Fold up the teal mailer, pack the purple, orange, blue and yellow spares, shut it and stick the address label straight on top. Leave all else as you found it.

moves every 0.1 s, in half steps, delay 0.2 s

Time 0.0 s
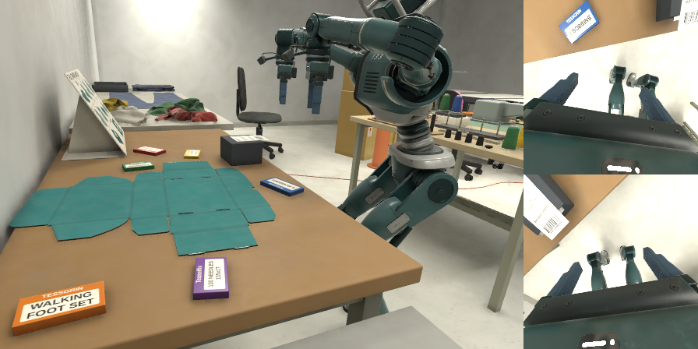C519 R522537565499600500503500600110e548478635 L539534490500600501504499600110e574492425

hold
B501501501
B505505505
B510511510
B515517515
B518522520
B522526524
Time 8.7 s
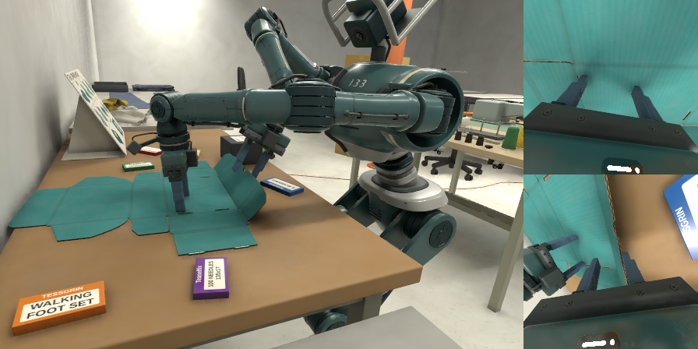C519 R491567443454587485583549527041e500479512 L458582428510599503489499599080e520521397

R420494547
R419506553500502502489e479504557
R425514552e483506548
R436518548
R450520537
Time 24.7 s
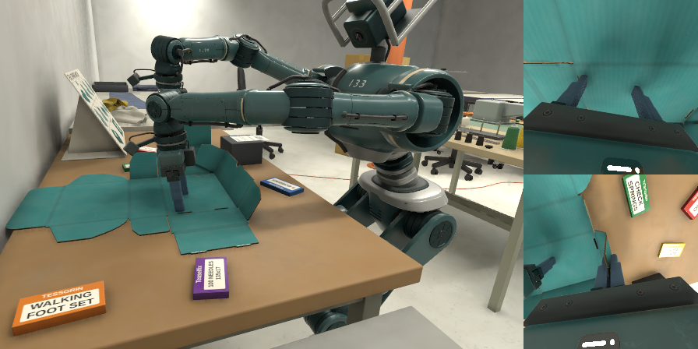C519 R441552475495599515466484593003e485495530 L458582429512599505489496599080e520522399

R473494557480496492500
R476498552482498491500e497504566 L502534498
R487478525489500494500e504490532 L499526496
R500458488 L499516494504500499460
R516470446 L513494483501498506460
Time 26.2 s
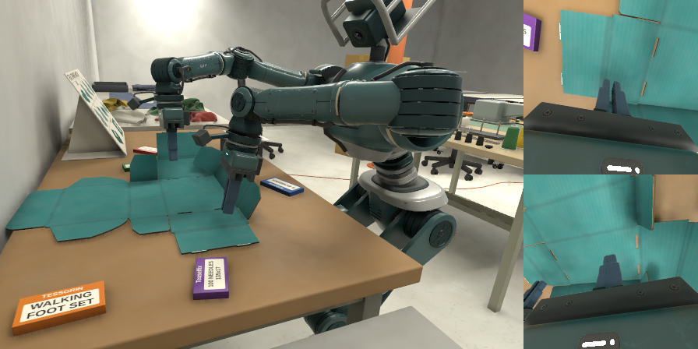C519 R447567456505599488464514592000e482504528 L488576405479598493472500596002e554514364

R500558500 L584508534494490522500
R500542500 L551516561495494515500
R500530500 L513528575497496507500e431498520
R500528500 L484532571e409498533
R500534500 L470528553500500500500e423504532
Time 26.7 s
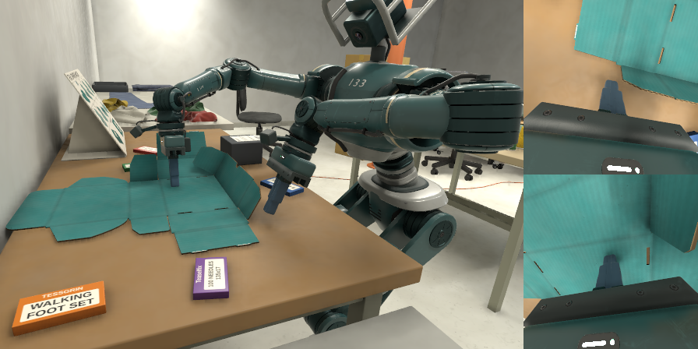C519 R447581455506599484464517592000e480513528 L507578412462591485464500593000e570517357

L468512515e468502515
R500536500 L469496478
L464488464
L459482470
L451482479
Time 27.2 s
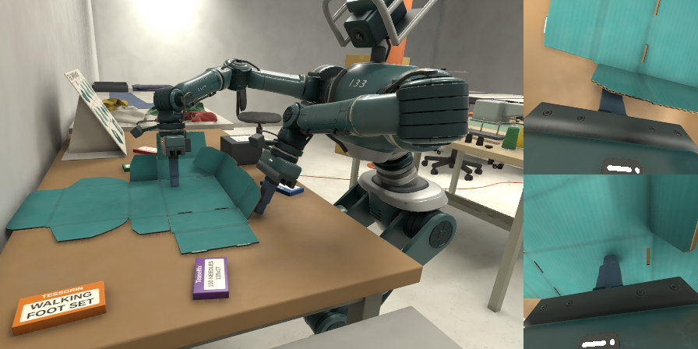C519 R447581455506598484464517592000e480513528 L499580417462591485463500593000e557516362

L445482489
L440482504500500498500
L439484521501498496500
L446488535504498491500
L456494546505500487500
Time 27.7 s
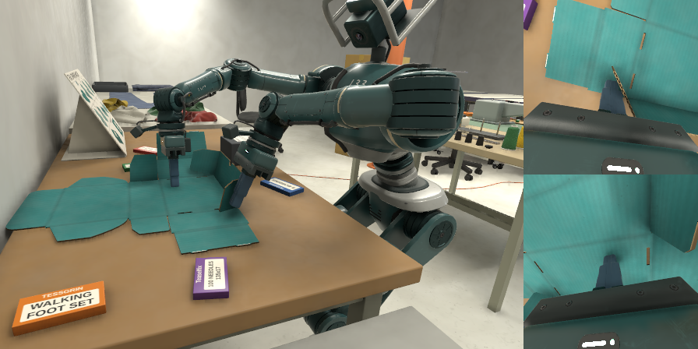C519 R447581455506598484464517592000e480513528 L487576415463592485463500593000e554515364

L471500549505500487500
L481506549505500487500e458492535
L493510544505500487500
L500510541504500489500
L505512534503500493500
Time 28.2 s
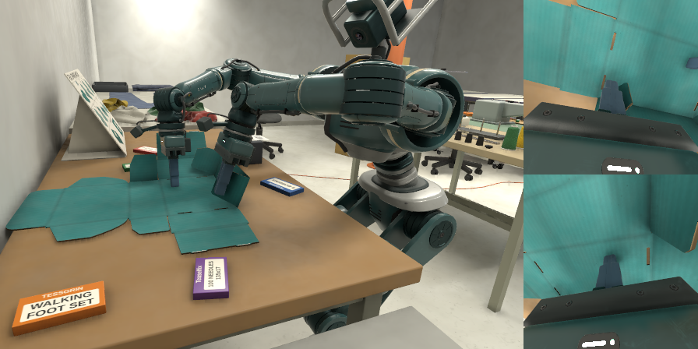C519 R447581455506598484464517592000e480513528 L479575429475596490463500593000e538512376

L508512527503500495500
L505508515
hold
hold
hold
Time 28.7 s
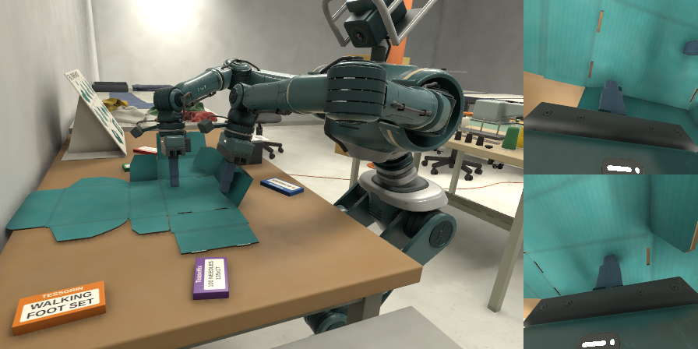C519 R447581455506598484464517592000e480513528 L481576435479597491463500593000e535513379

hold
L496504499
L493506495
hold
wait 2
L472502471503504495500
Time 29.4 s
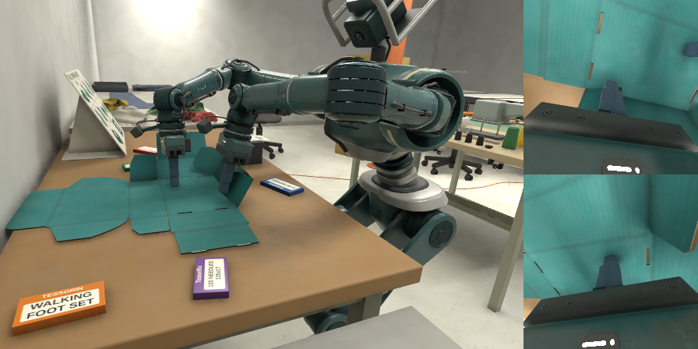C519 R447581455506598484464517592000e480513528 L480576434478597491463500593000e535513379

L446502444508506490540
L434502424510508488500
L430502418509510486500
L433502412511510485500
L441506408511510485500
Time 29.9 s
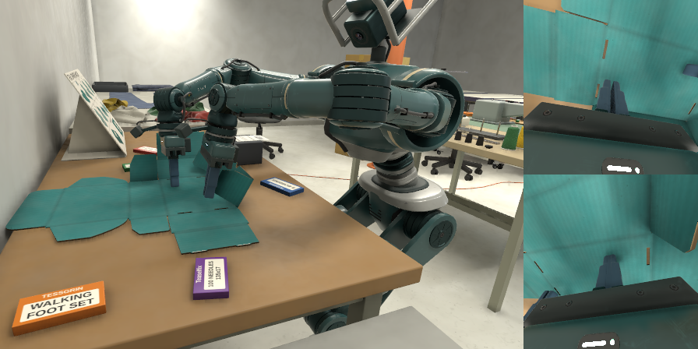C519 R447581455506598484464517592000e480513528 L471576424484599497467498594008e536515377

L447508409509508486500
L450512414508508488500
L465528440505506493500
L479542467
L489538486500502500500
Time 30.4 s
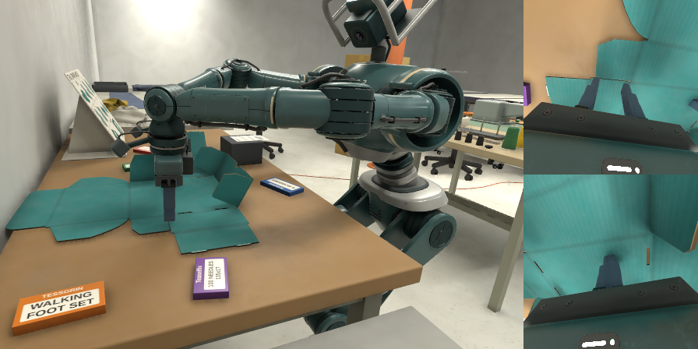C519 R447581455506598484464517592000e480513528 L456577400497600508474492596040e531520382

L495524495
L496514499
hold
hold
L495512503
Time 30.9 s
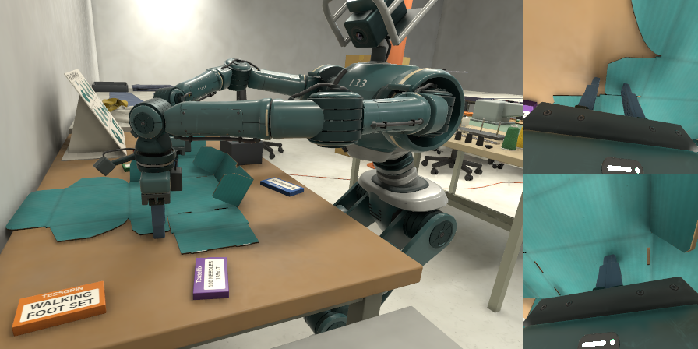C519 R447581455506598483464517592000e480513528 L454582396498600508476491597040e529524384

L492508510
L489508515
L489508518502500500500
hold
L493506507
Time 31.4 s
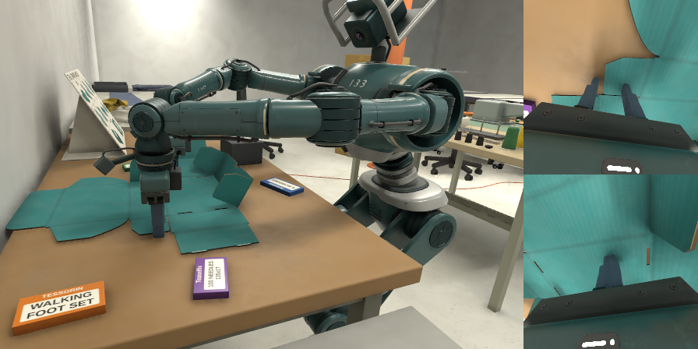C519 R447581455506598484464517592000e480513528 L453582397498600508476492597041e528524386

hold
L495504505
L495500505507500505500
L495496505510500510500
L495494503511498522500
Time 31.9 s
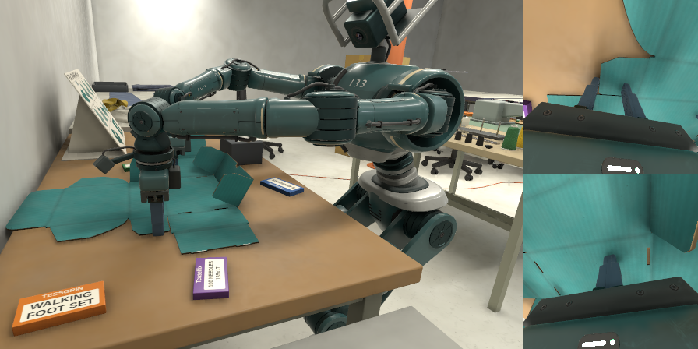C519 R447581455506598484464517592000e480513528 L453582398498600508475492597041e527524386

L493494504507494535500
L493494506506484538500
L491492506508476531500
L492486510515482511500
L493476514519494494500
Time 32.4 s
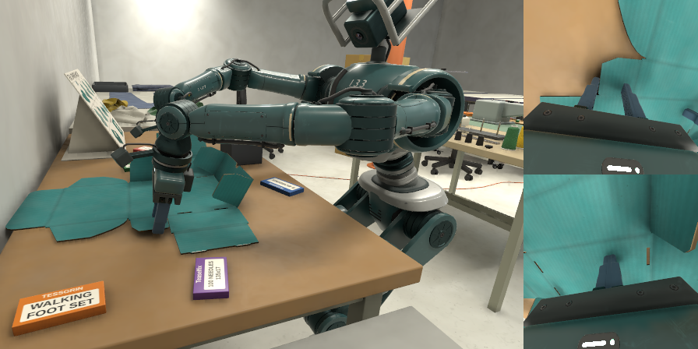C519 R447581455506598484464517592000e480513528 L452580398471595512471479593041e538524374

L490468522521504483500
L486464531522510477500
L482468542520512476500
L481474549512510479500
L480480553497506484500
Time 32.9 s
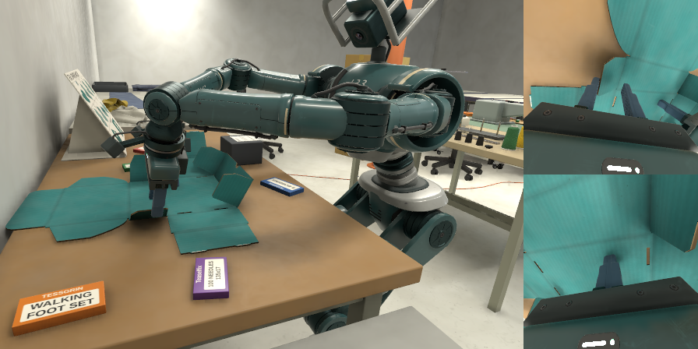C519 R447581455506598484464517592000e480513528 L450571404482594529467466588040e533522379

L477488558485502489500
L475500560486500493500
L477514556493500497500
L479524547
L481530538502500502500
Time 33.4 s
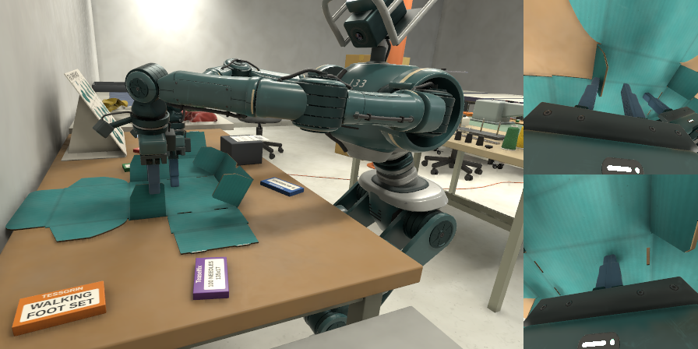C519 R447581455506598484464517592000e480513528 L445568418492597523466475591040e524519392

L486534529504500501500
L488534521506500501500
L491530514506500501500
L493526507504500501500
L495516505
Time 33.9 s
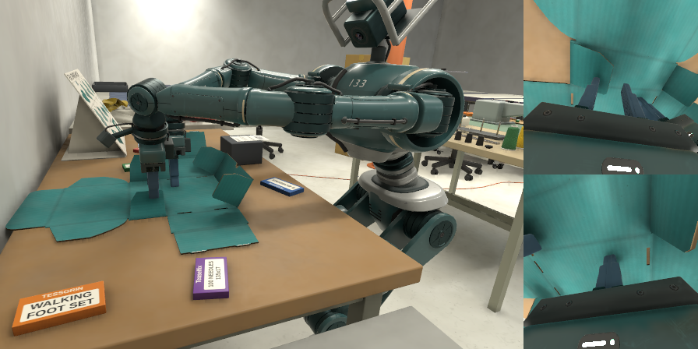C519 R447581455506598484464517592000e480513528 L442575427491596526467472590040e520523398

L496508501
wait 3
L498506498
hold
L498508498
hold
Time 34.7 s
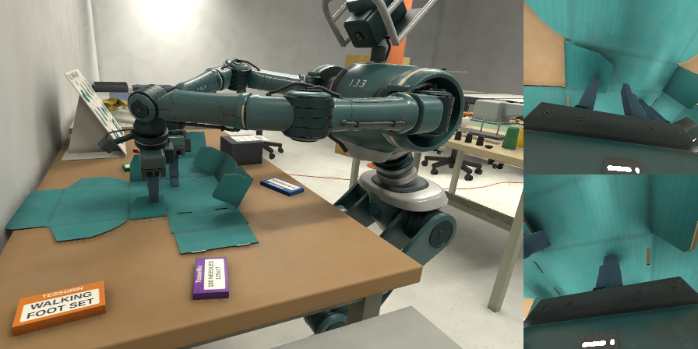C519 R447581455506598484464517592000e480513528 L442577428490596527467471590040e520525398

hold
hold
L527492492498502498500e521480463
L560482482493504497500
L575488458491506498500
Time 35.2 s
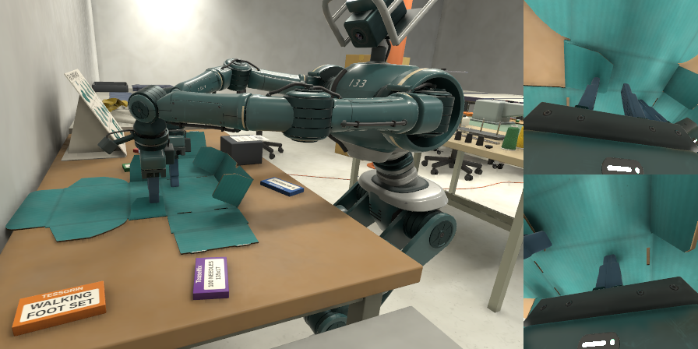C519 R447581455506598483464518592000e480513528 L444576427490596526468472590040e522523395

L572502434491508496500
L567508417491508494500
L555510411491506496500
L548512403491506496500
L541512402491508494500
